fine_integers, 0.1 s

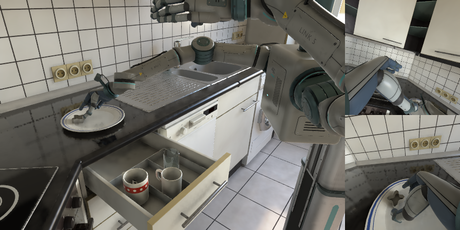R 819 -80 200, 55 42 -72, 60 -80 0, 39, tips 15 8 122, 15 87 123, 6 36 86, -8 32 78, -18 32 70. L 430 141 570, 64 -64 -42, -77 -52 -37, 93, tips 15 10 122, 21 -103 119, 4 -105 123, -13 -106 119, -28 -102 98. Camera 381 744 599, 9 -90 -43, -100 -10 0
81869,-7962,19991,-25752,-8537,-10297,3891,1537,762,12194,1536,8700,12257,640,3607,8647,-825,3169,7833,-1804,3248,7039,42988,14135,56972,20522,-14238,15635,9310,1496,974,12201,2128,-10339,11906,396,-10490,12291,-1257,-10562,11937,-2830,-10152,9841

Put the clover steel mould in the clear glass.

82825,-7256,18581,-25744,-8542,-10322,3900,1528,795,12193,1531,8725,12278,640,3603,8652,-824,3159,7790,-1774,3282,7052,43011,14143,56956,20515,-14242,15630,9310,1496,974,12201,2128,-10339,11906,396,-10490,12291,-1257,-10562,11936,-2830,-10152,9841
